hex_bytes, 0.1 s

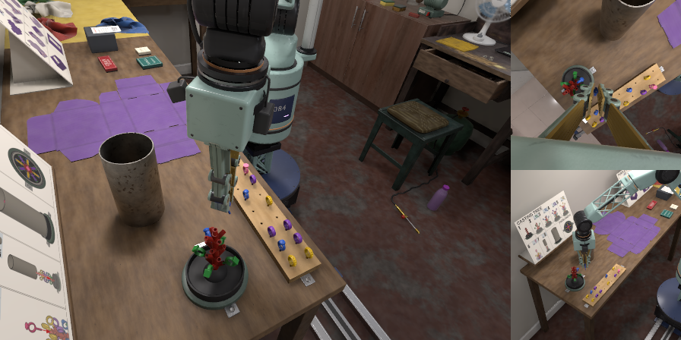R -25 416 381, -4 100 2, 26 -1 97, 10. Base. Camera 579, 6 67 74, 100 -8 0

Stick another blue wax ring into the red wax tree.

8797897C5809795732FFF800800800
